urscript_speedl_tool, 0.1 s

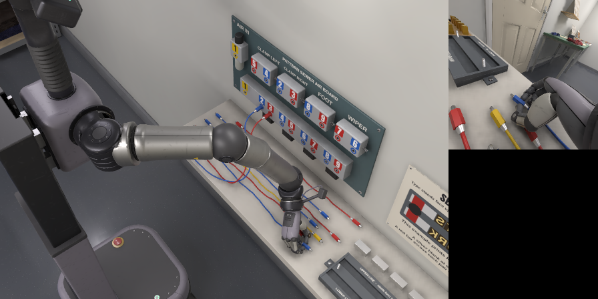R 178 1271 681, 46 85 -27, -51 0 -86, 3, tips 15 27 90, 15 49 91, 5 36 62, -9 34 55. Base. Camera 1269, -3 77 63, 100 4 0

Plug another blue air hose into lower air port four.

speedl(in_tool([0.000, 0.000, 0.000, 0.00, 0.00, 0.00]), a=5)
rq_move(255)
set_thumb([0.008, 0.059, -0.045])
set_index([0.008, -0.045, -0.039])
set_middle([0.000, 0.000, 0.000])
set_ring([0.000, 0.000, 0.000])
set_base([0.000, 0.000, 0.00])
